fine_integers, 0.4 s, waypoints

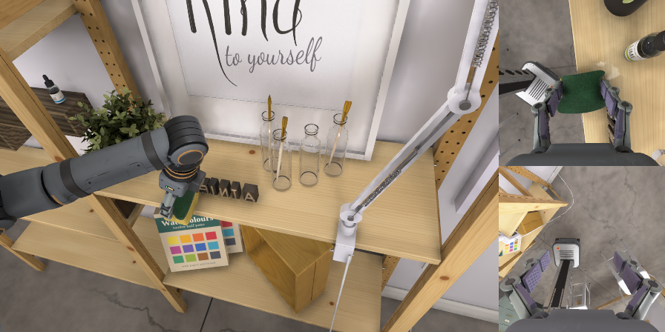R 641 -217 239, 0 0 -100, 0 -100 0, 106. L 308 390 27, -22 30 -93, 77 64 2, 68. Camera 298 -90 612, 25 61 -75, 87 -48 -10
64118,-21679,23877,31415,6,-38,10595,30780,38995,2701,-11802,-25311,-2597,6750

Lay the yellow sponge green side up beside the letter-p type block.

64035,-21623,23912,31408,5,-12,10600,31606,42503,2645,-11811,-25302,-2501,6600
